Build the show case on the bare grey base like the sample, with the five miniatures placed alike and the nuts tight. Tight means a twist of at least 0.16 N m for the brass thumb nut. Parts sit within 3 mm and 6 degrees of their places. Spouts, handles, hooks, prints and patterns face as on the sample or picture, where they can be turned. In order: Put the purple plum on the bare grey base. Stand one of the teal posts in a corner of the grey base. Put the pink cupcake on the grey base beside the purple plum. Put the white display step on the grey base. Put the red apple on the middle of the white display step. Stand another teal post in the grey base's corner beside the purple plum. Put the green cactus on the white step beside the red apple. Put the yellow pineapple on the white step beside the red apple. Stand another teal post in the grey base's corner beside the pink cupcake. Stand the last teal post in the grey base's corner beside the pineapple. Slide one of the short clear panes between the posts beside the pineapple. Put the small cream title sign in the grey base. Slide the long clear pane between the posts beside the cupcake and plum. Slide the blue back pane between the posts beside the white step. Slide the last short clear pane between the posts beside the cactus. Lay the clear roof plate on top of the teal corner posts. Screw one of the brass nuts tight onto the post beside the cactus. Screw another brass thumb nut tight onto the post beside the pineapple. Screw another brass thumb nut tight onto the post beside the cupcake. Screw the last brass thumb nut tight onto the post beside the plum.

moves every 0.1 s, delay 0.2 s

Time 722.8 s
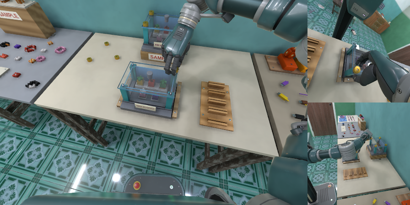C557 R521583343500600500441500419034t515523624i524572624m506573625r490540561l479540555e584530303 E502557

Ri499502501
Ri500501501r500500502l500500501
R499502499i500500501m501501501
Ri500500501
Ri501499501m501500501
Ri501498501
R499501499500495499500i501498501m500499501
R500500499500487499500i501497500
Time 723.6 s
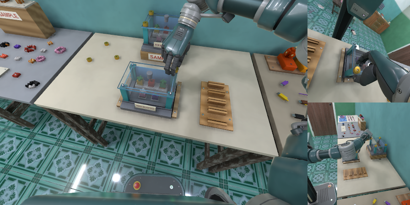C557 R521583342499600500441499419036t515523624i522574625m506574625r490541566l478539560e584530303 E502557

R500500499501476500500
R500500499501465500500i501498500e475500513
R499500499501461499500i500499500
R499500499501464499500m500500499
R499501499500474499500e484500506
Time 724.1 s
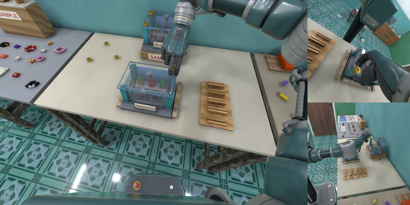C557 R521583342499600500471500404034t515523624i524571626m506572626r490541566l478539560e577531306 E502557

R499502499500484499500i500500499
R500502499500492499500m500498500
hold
hold
R499501500
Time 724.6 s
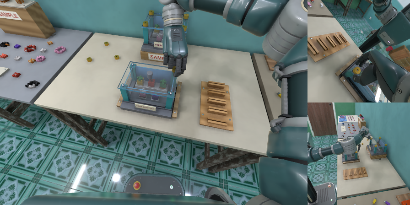C557 R522583342500600500514500401033t515523624i524570625m506571625r490541566l478539560e570530309 E502557

hold
Rt500506500i500495500m500494500
R498502500t500511500i500490500m500489500
Rt501505499i500498500m500498500r500500499
Rt502514496i499495498m500495498r500500497l500500498
Rt503524491i498490496m500491496l501500497
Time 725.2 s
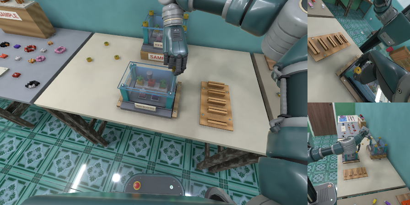C557 R522583343500600499515499401021t515528625i524565625m506564625r490541566l478539560e570531310 E502557

Rt503526490i498487496m499488495r500500497
Ri498486496m499488496r500500497l501501497
Rt502525490m500487495r500500497
Rm500486495r500500497l500500498
R498500499501502501500t502526490r500500497l500500498
